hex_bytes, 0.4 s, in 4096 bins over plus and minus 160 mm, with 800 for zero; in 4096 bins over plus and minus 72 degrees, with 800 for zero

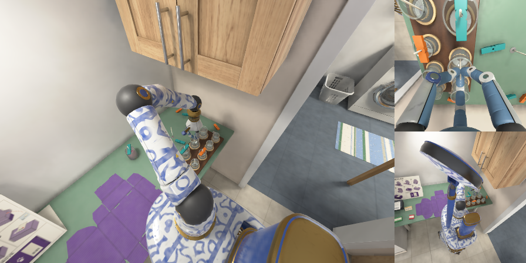R -17 697 547, -1 100 -2, -42 1 91, 3, tips 0 -8 147, 8 4 147, -10 6 146. Base. Head -54 50. Camera 1592, 0 77 64, 100 0 0

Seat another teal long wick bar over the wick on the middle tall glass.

9D59F282D7F67F7A97C3680072D8018AF86E80174A870802800800800800800
